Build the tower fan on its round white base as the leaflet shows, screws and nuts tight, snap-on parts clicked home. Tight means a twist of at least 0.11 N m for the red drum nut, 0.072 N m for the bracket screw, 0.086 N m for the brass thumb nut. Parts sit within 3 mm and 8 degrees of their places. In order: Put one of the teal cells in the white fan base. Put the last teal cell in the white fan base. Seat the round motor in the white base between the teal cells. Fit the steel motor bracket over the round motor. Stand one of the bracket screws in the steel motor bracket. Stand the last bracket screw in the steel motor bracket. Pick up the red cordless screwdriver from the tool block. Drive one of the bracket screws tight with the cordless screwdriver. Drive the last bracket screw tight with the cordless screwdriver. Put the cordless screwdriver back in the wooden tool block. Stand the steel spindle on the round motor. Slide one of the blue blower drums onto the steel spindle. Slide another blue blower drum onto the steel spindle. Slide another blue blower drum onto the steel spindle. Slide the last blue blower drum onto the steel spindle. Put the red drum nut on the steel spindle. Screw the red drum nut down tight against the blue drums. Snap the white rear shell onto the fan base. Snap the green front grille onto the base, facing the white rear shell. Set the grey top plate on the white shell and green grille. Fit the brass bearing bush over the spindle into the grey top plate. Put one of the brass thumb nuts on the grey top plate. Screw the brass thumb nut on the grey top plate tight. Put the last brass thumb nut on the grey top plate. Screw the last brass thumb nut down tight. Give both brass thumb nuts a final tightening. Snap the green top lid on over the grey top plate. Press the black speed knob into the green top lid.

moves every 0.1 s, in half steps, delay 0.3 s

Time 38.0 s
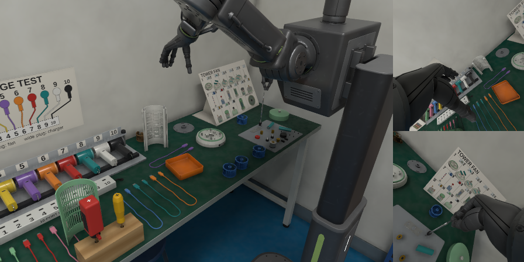C529 R601641620500600500428500569000t513534605i520542605m505542605r492534553l482534548e666613550 L492577491500600500569500428081t513510603i518411604m503410605r489410602l476412586e507512400

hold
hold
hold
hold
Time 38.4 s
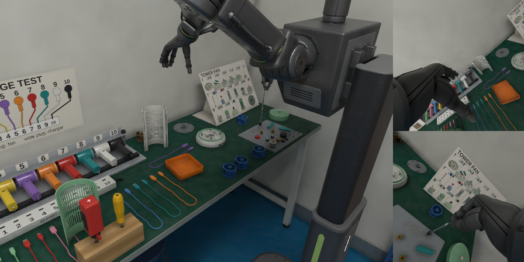C529 R601641620500600500428500569000t513534605i520542605m505542605r492534553l482534548e666613550 L492577491500600500569500428081t513510603i518411604m503410605r489410602l476412586e507512400

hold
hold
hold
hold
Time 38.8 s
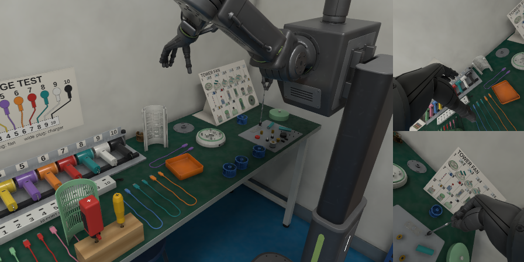C529 R601641620500600500428500569000t513534605i520542605m505542605r492534553l482534548e666613550 L492577491500600500569500428081t513510603i518411604m503410605r489410602l476412586e507512400

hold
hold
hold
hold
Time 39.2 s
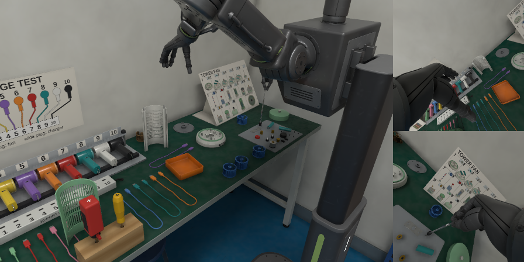C529 R601641620500600500428500569000t513534605i520542605m505542605r492534553l482534548e666613550 L492577491500600500569500428081t513510603i518411604m503410605r489410602l476412586e507512400

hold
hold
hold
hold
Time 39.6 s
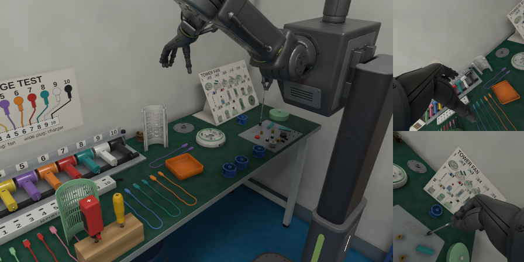C529 R601641620500600500428500569000t513534605i520542605m505542605r492534553l482534548e666613550 L492577491500600500569500428081t513510603i518411604m503410605r489410602l476412586e507512400

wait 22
R533474494504496502500t500502499i500500499m500501500e540478499
R562456489505492505500t500495500i501508501m500508501r500500501l500500501e573460493
R576476487507490507500t500487500i501514501m500515500r500500502l500499502e579464475
R572520486505488509500t500485500i500517500m500516500e559484461
R550570490505488509500r500500502
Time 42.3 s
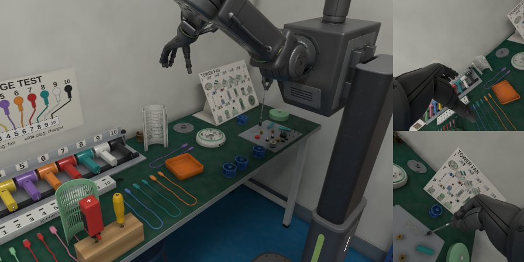C529 R601640620500600501428499569000t513534605i520542605m505542605r492534553l482534548e667612549 L492577491500600500569500428081t513510603i518411604m503410605r489410602l476412586e507512400

R527606495505490509500
R510626497507490507500m500502500
R504634496507490507500
R504636496507490507500
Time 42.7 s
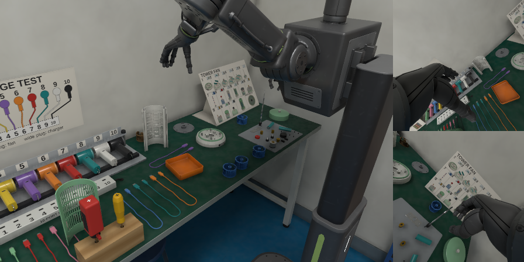C529 R612641618495600504424494564025t513521605i520558605m505558605r492534555l482533550e678608544 L493576490500600500569500428081t513510603i518411604m503410605r489410602l476412586e507512400

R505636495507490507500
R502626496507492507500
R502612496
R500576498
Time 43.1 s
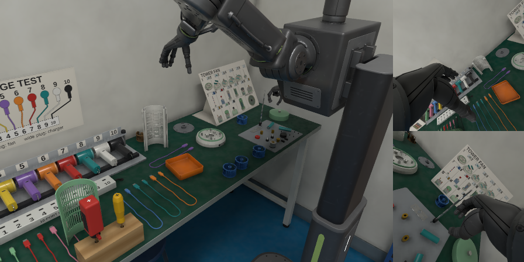C529 R613659618491599506421489560029t513519605i520560605m505560605r492534555l482533550e675613540 L492577491500600500569500428081t513510603i518411604m503410605r489410602l476412586e507512401

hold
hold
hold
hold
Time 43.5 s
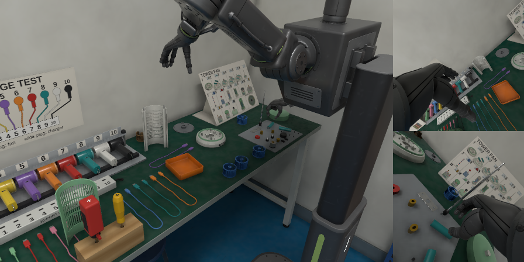C529 R614681618487599509419484556029t513519605i520560605m505560605r492534555l482533550e668617539 L493577491500600500569500428081t513510603i518411604m503410605r489410602l476412586e507512401

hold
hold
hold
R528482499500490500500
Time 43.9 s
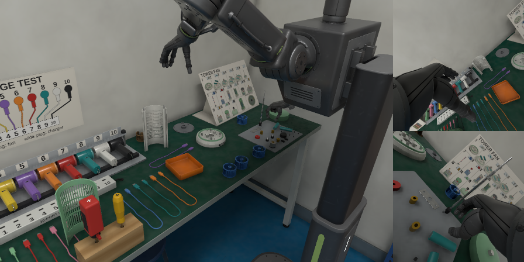C529 R614683618487599509419484556029t513519605i520560605m505560605r492534555l482533550e668618539 L493577491500600500569500428081t513510603i518411604m503410605r489410602l476412586e507512400

R552468500500480500500
R554484500500480500500
R538510498500486500500
R520522498
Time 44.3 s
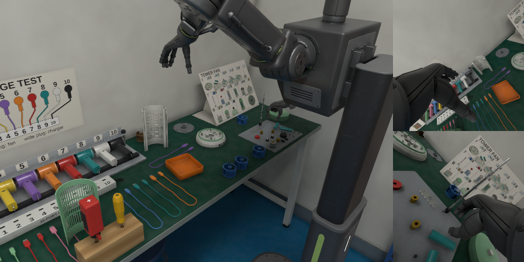C529 R615682618487599509417484554029t513519605i520560605m505560605r492534555l482533550e668617539 L492577491500600500569500428081t513510603i518411604m503410605r489410602l476412586e507512401

hold
hold
hold
hold
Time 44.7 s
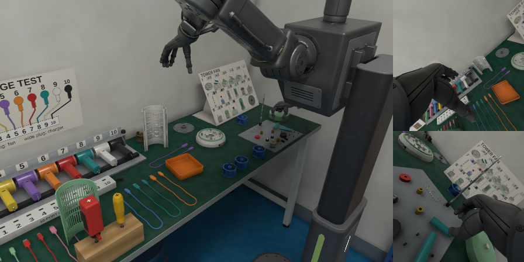C529 R622682618486599508413484547029t513519605i520560605m505560605r492534555l482533550e671615541 L493577491500600500569500428081t513510603i518411604m503410605r489410602l476412586e507512400

R502524498
R504546498
R502560498
R500554498
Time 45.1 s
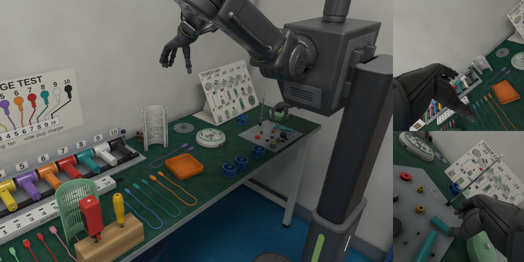C529 R622683618486599508413484547029t513519605i520560605m505560605r492534555l482533550e670616541 L492577491500600500569500428081t513510603i518411604m503410605r489410602l476412586e507512400

R500536496
R500518496
hold
hold
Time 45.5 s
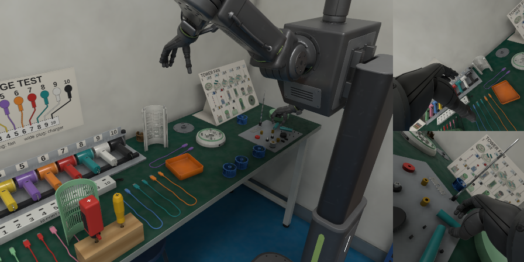C529 R622692618486599507413484547029t513519605i520560605m505560605r492534555l482533550e665618542 L492577491500600500569500428081t513510603i518411604m503410605r489410602l476412586e507512401

hold
hold
Rt500506500i500495500m500495500
hold
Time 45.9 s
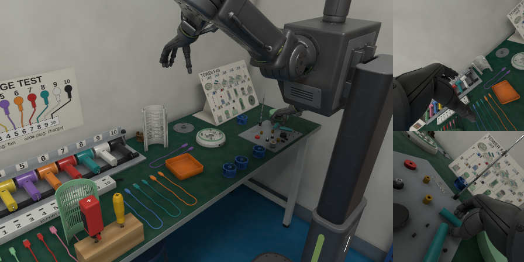C529 R622693618486599508413484547029t513519605i520560605m505560605r492534555l482533550e663618542 L493577491500600500569500428081t513510603i518411604m503410605r489410602l476412586e507512400

Ri500495500m500495500
Rt500504500i500495500m500495500
Rt500504500i500495500m500495500
Rt500502500m500497500
Rt501516494i498493497m500493496r500500499l500500499
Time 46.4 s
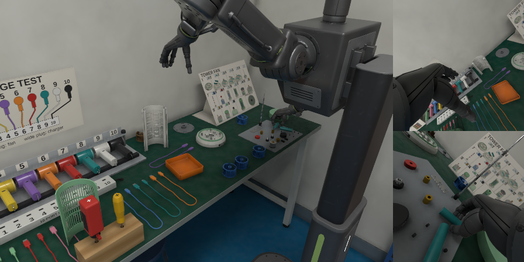C529 R622693618486599508413484547018t513525605i520555605m505555605r492534555l482533550e663618542 L492577491500600500569500428081t513510603i518411604m503410605r489410602l476412586e507512401

Rt504532485i497485494m499486492r500500497l501500498
Rt506541474i496480490m499480488
Rt506539476l501500498
Ri498478490m500480489r499500498l500500498
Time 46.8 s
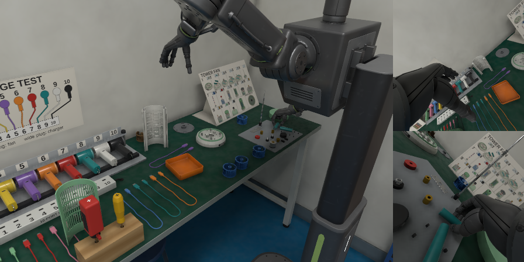C529 R622693618486599508413484547014t513526605i520552606m505552606r492534555l482533550e663618542 L492577491500600500569500428081t513510603i518411604m503410605r489410602l476412586e507512400

Ri501475489r499500498
Rt502537477r500500498l500500498
Ri495477489m501481490r500500498
hold
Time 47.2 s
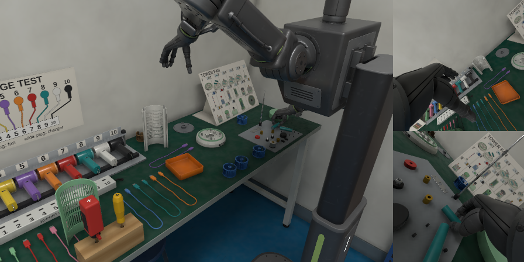C529 R622693618486599508413484547011t516529604i519554605m503551604r492534552l482533547e663618542 L492577491500600500569500428081t513510603i518411604m503410605r489410602l476412586e507512400

Rt502539476i495478490r500500498l500501498
R502496498
R502480498
R500462498498502500500m499479488r500501499l500501499
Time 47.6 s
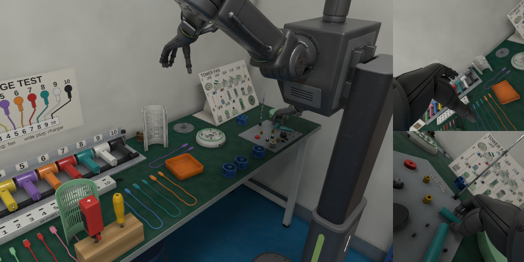C529 R622693618486599508413484547012t514528604i522552605m505552605r492534550l482533545e663618542 L492577491500600500569500428081t513510603i518411604m503410605r489410602l476412586e507512400

R491442491
R474432479
R445442453498502498500
R417462432498504498500t508538476r500501499l500501500
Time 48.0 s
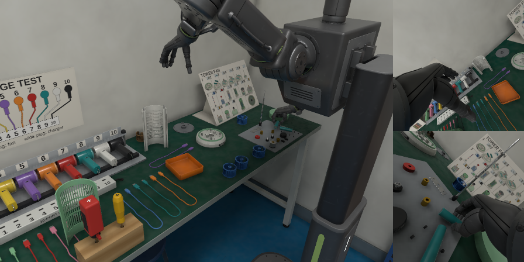C529 R622690618487599507413485548011t511528604i521552605m506553605r492534548l482534543e665618542 L492577491500600500569500428081t513510603i518411604m503410605r489410602l476412586e507512400

R397478415496506498500e497522455
R388484410496506498500t511538477m497476487e478534449
R386486408496506498500e460542445
R386486408496506498500e446544443
